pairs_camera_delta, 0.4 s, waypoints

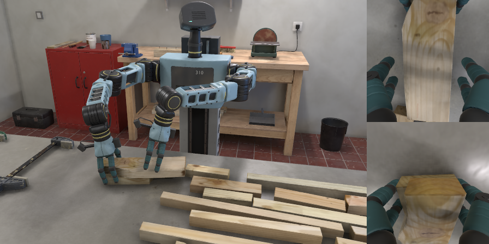R -245 175 1125, 18 91 38, -1 -38 92, 81, tips 18 -49 131, 19 48 132, -19 49 132, -19 -49 132. L -104 124 1099, -27 90 35, -3 -37 93, 105, tips 19 61 131, 19 -60 131, -19 -61 131, -19 61 131. Camera 614, -1 -92 -38

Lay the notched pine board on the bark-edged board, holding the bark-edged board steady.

R: position x=-1 y=+5 z=+2 rotation rx=+0.0 ry=-0.2 rz=+0.2 grip=-15 thumb thumb_x=+0 thumb_y=+20 thumb_z=+0 index index_x=+0 index_y=-34 index_z=-3 middle middle_x=+0 middle_y=-34 middle_z=-3 ring ring_x=+0 ring_y=+33 ring_z=-3 | L: position x=+63 y=-70 z=-8 rotation rx=+0.1 ry=+0.1 rz=+0.0 grip=+1 thumb thumb_x=+0 thumb_y=+1 thumb_z=+0 index index_x=+0 index_y=-1 index_z=+0 middle middle_x=+0 middle_y=+0 middle_z=+0 ring ring_x=+0 ring_y=+1 ring_z=+0
